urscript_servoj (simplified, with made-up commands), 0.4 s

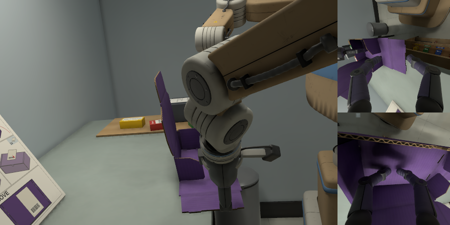R joints 97 2 -113 91 -52 0 68, 383 0 22, 9 25 -96, -38 90 20, 11, tips 0 -14 146, 0 14 147. L joints 91 84 -112 128 -38 12 52, 284 262 61, 12 -66 -74, -14 73 -67, 60, tips 0 39 146, 0 -38 147. Torso joints 443. Base. Camera 175 809 344, 34 -91 -24, -94 -32 -11
right: servoj([1.7006, 0.0268, -1.9736, 1.5949, -0.9089, -0.0073, 1.1918])
right: rq_move(232)
right: set_thumb([0.000, -0.014, 0.146])
right: set_index([0.000, 0.014, 0.147])
left: servoj([1.5853, 1.4592, -1.9572, 2.2305, -0.6692, 0.2105, 0.9056])
left: rq_move(134)
left: set_thumb([0.000, 0.039, 0.146])
left: set_index([0.000, -0.038, 0.147])
set_torso([0.443])
set_base([0.000, 0.000, 0.0000])

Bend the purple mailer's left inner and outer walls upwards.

right: servoj([1.6909, 0.0282, -1.9799, 1.5910, -0.9039, -0.0102, 1.1859])
right: rq_move(208)
right: set_thumb([0.000, -0.026, 0.150])
left: servoj([1.4852, 1.5073, -2.0098, 2.3676, -0.5469, 0.0319, 0.9071])
left: rq_move(133)
